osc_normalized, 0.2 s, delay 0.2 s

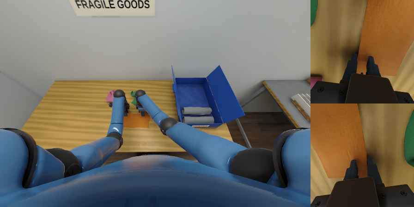R 502 103 24, -16 0 -99, 99 0 -16, 24. L 503 252 24, -16 0 -99, -99 0 16, 24. Base. Head 0 58. Camera 99 0 830, 53 0 -85, 0 -100 0

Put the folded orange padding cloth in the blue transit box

[0.019, 0.001, 0.000, 0.000, -0.028, 0.000, 0.49, 0.018, 0.000, -0.001, 0.000, -0.028, 0.000, 0.49, 0.000, 0.000, 0.000, 0.000, 0.000]
